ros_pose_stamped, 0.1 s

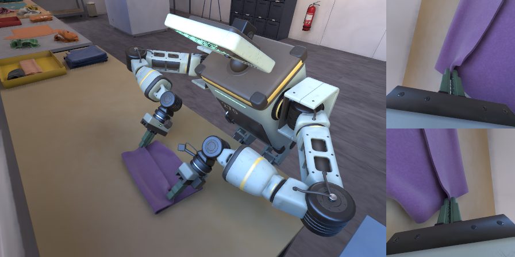R 514 -133 28, 72 4 -69, 69 -7 72, 3. L 548 138 26, 72 -14 -68, -70 -14 -70, 4. Base. Camera 750 516 626, -48 -63 -61, -80 60 0
right_pose: {position: {x: 0.5136, y: -0.1335, z: 0.0284}, orientation: {x: 0.666, y: 0.634, z: 0.300, w: 0.254}}
right_gripper: {position: 0.0028}
left_pose: {position: {x: 0.5483, y: 0.1376, z: 0.0263}, orientation: {x: -0.674, y: 0.621, z: -0.342, w: 0.208}}
left_gripper: {position: 0.0043}
base: {forward: 0.0000, left: 0.0000, turn_left: 0.000}

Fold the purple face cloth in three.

right_pose: {position: {x: 0.5128, y: -0.1343, z: 0.0283}, orientation: {x: 0.666, y: 0.633, z: 0.303, w: 0.255}}
right_gripper: {position: 0.0000}
left_pose: {position: {x: 0.5484, y: 0.1371, z: 0.0264}, orientation: {x: -0.674, y: 0.621, z: -0.342, w: 0.209}}
left_gripper: {position: 0.0027}
base: {forward: 0.0000, left: -0.0001, turn_left: 0.000}
